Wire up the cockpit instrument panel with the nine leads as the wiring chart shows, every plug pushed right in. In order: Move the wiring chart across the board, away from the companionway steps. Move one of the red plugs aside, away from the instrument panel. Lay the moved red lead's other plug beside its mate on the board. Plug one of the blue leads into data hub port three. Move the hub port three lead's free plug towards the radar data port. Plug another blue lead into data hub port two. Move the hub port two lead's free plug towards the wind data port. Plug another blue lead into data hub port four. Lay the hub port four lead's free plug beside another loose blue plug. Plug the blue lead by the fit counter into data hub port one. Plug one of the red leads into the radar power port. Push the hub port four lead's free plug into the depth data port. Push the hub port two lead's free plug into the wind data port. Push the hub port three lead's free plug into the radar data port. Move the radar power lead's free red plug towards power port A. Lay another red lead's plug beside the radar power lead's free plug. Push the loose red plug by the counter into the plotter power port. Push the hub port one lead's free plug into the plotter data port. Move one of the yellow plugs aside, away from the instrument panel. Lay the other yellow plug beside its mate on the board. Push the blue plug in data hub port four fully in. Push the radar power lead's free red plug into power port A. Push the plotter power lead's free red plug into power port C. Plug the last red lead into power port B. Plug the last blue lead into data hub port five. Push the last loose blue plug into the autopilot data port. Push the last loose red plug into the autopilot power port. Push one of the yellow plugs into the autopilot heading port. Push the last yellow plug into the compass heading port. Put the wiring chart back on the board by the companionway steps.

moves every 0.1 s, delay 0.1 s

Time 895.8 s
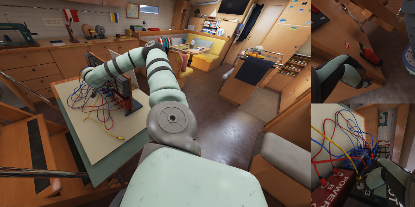C542 R436598391543579544428500570000t511530604i514547606m506538553e502532359 L452720156500600500588500453013t513479605i513443605m505463562e505613128 E428540

R507499505
R506499505
R506499505500500500500
hold
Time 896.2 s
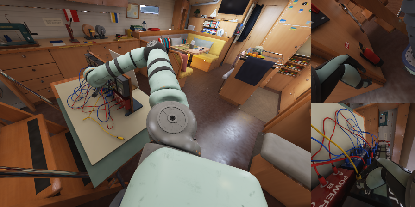C542 R437598392543579544428500569000t512530604i514547606m506538553e504532359 L452720156500600500589500453013t513479605i513443605m505463562e505613129 E428540

hold
hold
hold
hold
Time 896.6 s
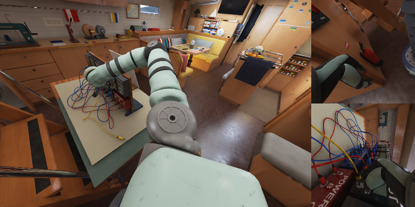C542 R438598392542579544428500569000t512530604i514547606m506538553e504531359 L452720156500600500588500453013t513479605i513443605m505463562e505613129 E428540

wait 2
R506500505
R507500507
R508501508
R509501508
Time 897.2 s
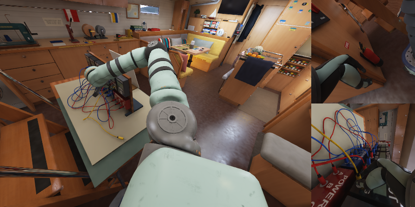C542 R438598392542579544428500569000t512530604i514548606m506538553e505531360 L452720156500600500589500453013t513479605i513443605m505463562e505613129 E428540

hold
hold
hold
hold
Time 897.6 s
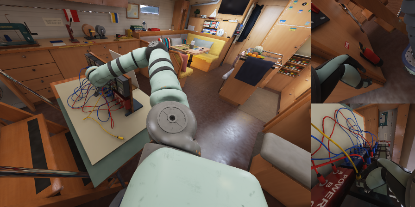C542 R439598393542579544428500569000t512530604i514548606m506538553e506532360 L452720156500600500589500453013t513479605i513443605m505463562e505613129 E428540

R505500503
R503500501
hold
R503500502
